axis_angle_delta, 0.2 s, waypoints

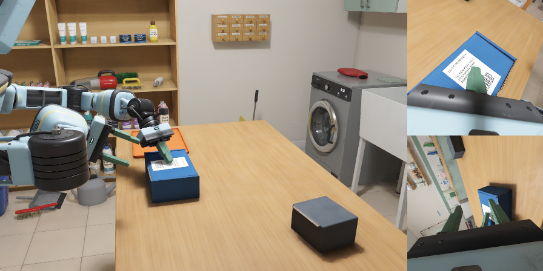R 499 -20 186, 89 4 -46, -46 -2 -89, 60. L 619 129 90, 36 -66 -66, -87 -49 1, 0. Base. Camera 511 -979 573, 19 92 -34, 98 -20 0

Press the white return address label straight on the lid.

right position: 0.1 0.0 0.1; rotation: -0.51 0.19 -0.84 0.3
left position: -1.1 0.0 0.7; rotation: 0.54 0.83 -0.15 0.4
base: 0.0 0.0 0.0
